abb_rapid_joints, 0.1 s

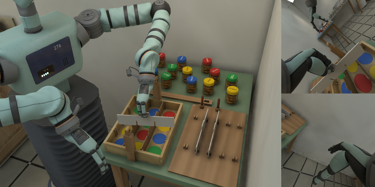R joints 96 68 -85 118 -141 80 -123, 508 -170 1038, -1 0 -100, 100 0 -1, 81, tips 13 -10 103, 18 89 104, 3 90 105. L joints 81 70 -82 121 81 -38 29, 453 106 977, 9 -9 -99, -51 85 -12, 0, tips 13 -33 104, 18 -44 105, 4 -44 105. Torso joints 268. Base. Camera 949 -384 1624, -56 55 -62, 75 66 -9
T_ROB_R: MoveAbsJ [96.0,68.4,-85.1,118.3,-140.9,80.4,-123.3], vmax, fine, tool0;
T_ROB_R: g_MoveTo 80.6;
T_ROB_R: Set_thumb [12.6,-10.3,103.3];
T_ROB_R: Set_index [17.8,89.0,104.3];
T_ROB_R: Set_middle [3.4,89.6,105.3];
T_ROB_L: MoveAbsJ [80.7,70.0,-82.0,121.1,80.9,-38.0,28.5], vmax, fine, tool0;
T_ROB_L: g_MoveTo 0.0;
T_ROB_L: Set_thumb [12.9,-32.8,104.1];
T_ROB_L: Set_index [18.4,-43.6,105.3];
T_ROB_L: Set_middle [3.7,-44.2,105.2];
Set_torso [267.5];
Set_base [0.0,0.0,0.0];

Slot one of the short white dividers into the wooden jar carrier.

T_ROB_L: MoveAbsJ [81.1,67.9,-83.1,120.0,88.7,-35.7,14.8], vmax, fine, tool0;
T_ROB_L: g_MoveTo 0.4;
T_ROB_L: Set_thumb [13.9,-43.3,100.2];
T_ROB_L: Set_index [17.4,-36.7,102.5];
T_ROB_L: Set_middle [3.9,-40.2,103.3];
Set_base [0.1,0.0,0.0];
